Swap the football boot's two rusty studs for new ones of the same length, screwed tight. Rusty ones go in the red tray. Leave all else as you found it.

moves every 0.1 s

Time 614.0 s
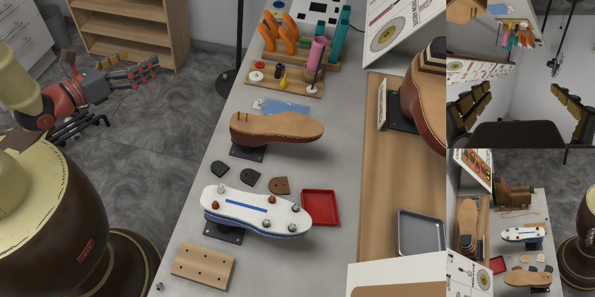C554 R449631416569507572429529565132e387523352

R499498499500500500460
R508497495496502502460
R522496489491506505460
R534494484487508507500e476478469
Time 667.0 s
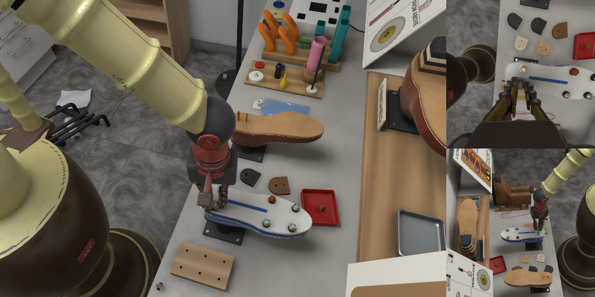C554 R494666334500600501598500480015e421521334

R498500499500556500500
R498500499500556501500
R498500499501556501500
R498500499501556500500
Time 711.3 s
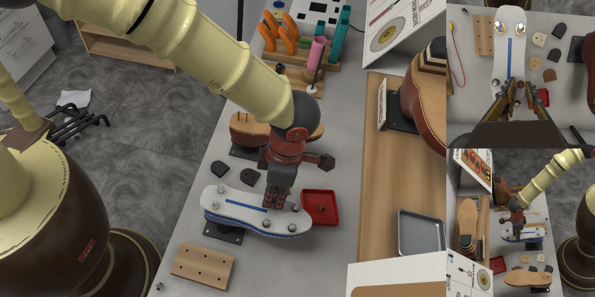C554 R528667337500600500518500598024e443533335

hold
R499498500500523500500
R499498500500545500500
R498498500500557500500
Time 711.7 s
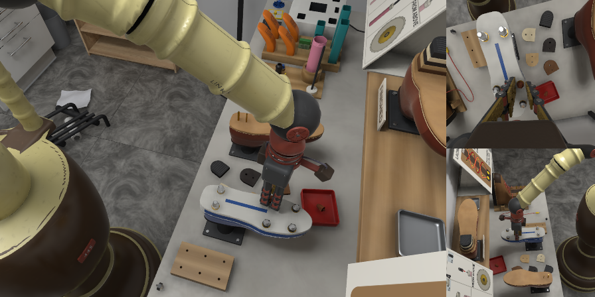C554 R528667337500600500554500584024e443533336

R498498499500558500500
R498498499500558500500
R499498499500558500500
R499498500500558500500
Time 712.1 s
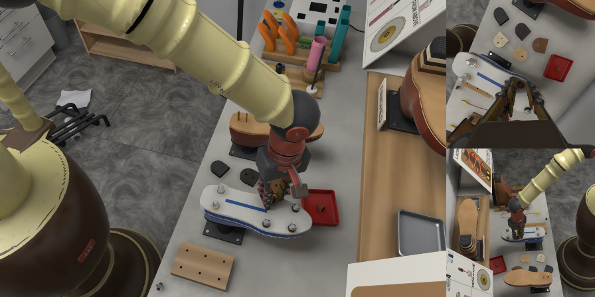C554 R528667337500600500598500519024e443533336

R499498500500558500500
R498498500500558500500
R498499499500558500500
R498499499500558500500
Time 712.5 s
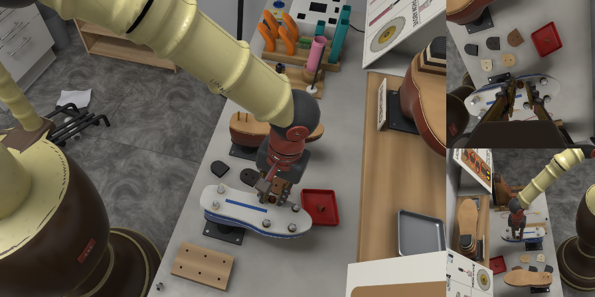C554 R527667337500600500581500442024e443533336

R499498499500559500500
R499498500500559499500
R499498500500558499500
R498498500500558500500
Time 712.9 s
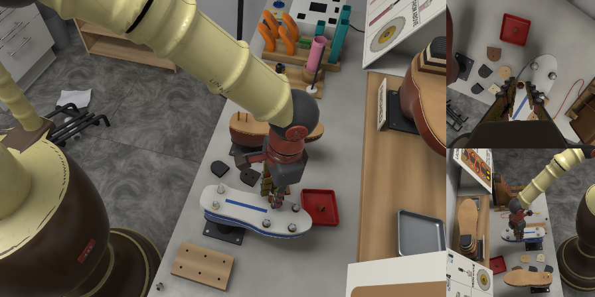C554 R528667337500600500514500401024e443533336

R498498499501558500500
R499498499501558500500
R498498499500558500500
R499498500500558500500
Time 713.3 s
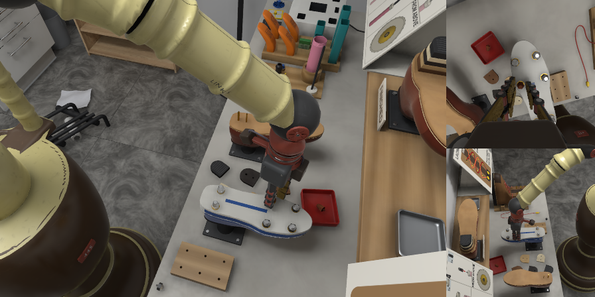C554 R527667337499600500437499422024e443533336

R498498500500558500500
R499498500500558499500
R499498499500558499500
R498498500500558500500
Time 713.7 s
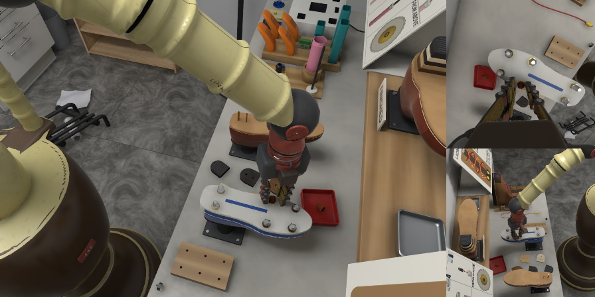C554 R528667337500600500400500491024e443533336

R498498499501558500487
R499498500501558499500
R499498499500555499500
R498498500500536500500
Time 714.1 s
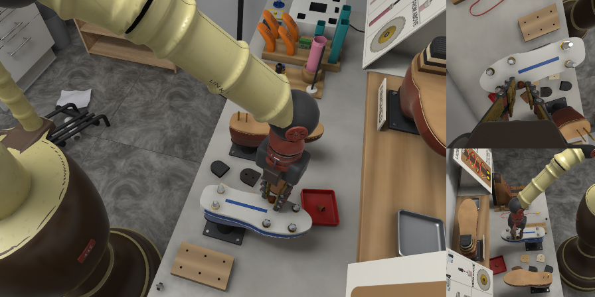C554 R528667337500600500423500563024e443533336

R498498500500511500500
R499499500500480500500
R499498499500457500500
R499498499500444500500
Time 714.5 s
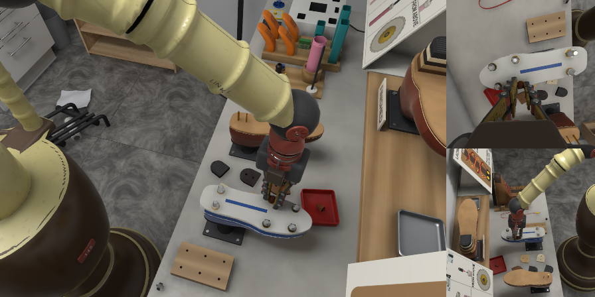C554 R527667337500600500406500534015e443533336

R499498499500442500500
R499498499500442500494
R499498499500442500500
R499498499500442500500
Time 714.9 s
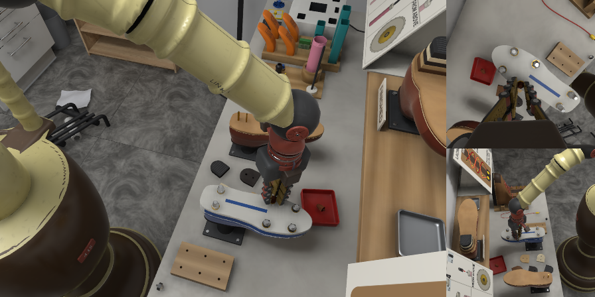C554 R527667337499600500410500456015e443533336

R499498499500442500500
R499498499500441500500
R499498499500441499500
R499498500500442499500
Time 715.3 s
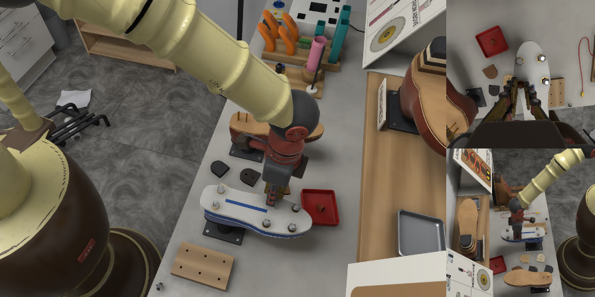C554 R527667337500600500471500404015e443533336

R499498500500442500500
R499498500499442500500
R499498500500442500500
R499498500500442500500
